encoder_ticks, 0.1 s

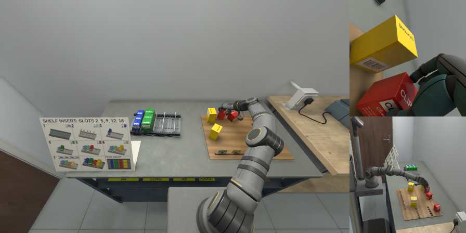R joints 42 65 29 48 24 55 -103, 646 -187 81, 31 -2 -95, 57 80 17, 28, tips 13 11 104, 13 66 105, 5 37 55. Torso joints 558. Base. Head 0 46. Camera 21 158 682, 70 0 -72, 0 -100 0
2530,2791,2381,2591,2320,2670,873,28,13,11,104,13,66,105,5,37,55,558,0,0,2048,2048,2570

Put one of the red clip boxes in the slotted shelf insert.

2520,2728,2376,2565,2313,2730,938,13,14,29,102,15,49,103,5,38,53,558,0,0,2048,2047,2570
